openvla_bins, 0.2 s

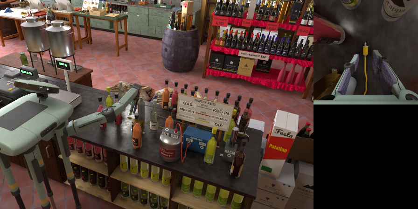R -220 68 2177, -23 83 50, 38 -40 83, 37. Base. Camera 1306, 3 -84 -54

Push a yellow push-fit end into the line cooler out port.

127 132 130 128 128 128 60 128 128 128
